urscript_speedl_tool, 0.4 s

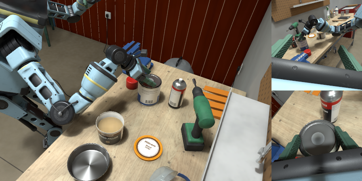R 101 622 775, 74 66 16, 20 1 -98, 82. L -186 438 1175, 22 7 -97, -90 39 -17, 110. Camera 1658, 4 67 74, 100 -5 0

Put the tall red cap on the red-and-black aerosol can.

speedl(in_tool([0.064, -0.101, -0.131, 0.00, 0.02, 0.00]), a=5) # right
rq_move(58) # right
speedl(in_tool([0.000, 0.000, 0.000, 0.00, 0.00, 0.00]), a=5) # left
rq_move(0) # left
